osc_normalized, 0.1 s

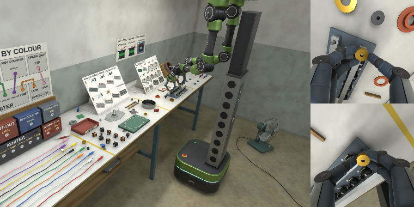R 430 -146 62, -2 -1 -100, -63 -78 2, 17, tips 0 -18 145, 12 17 146, -12 16 146. L 425 80 63, -2 0 -100, 95 31 -2, 16, tips 0 18 145, 12 -19 146, -12 -12 146. Base. Camera -473 1907 914, 44 -78 -45, -84 -53 9

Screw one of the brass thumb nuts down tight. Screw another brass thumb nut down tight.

[0.002, 0.000, 0.000, 0.005, -0.001, -0.193, 0.97, 0.000, 0.000, 0.000, 0.000, 0.000, 0.000, 0.000, 0.000, 0.000, 0.000, -0.005, 0.003, 0.004, -0.005, -0.197, 0.99, 0.000, 0.000, 0.000, 0.000, 0.007, -0.003, 0.000, 0.000, 0.000, 0.000, 0.000, 0.000]
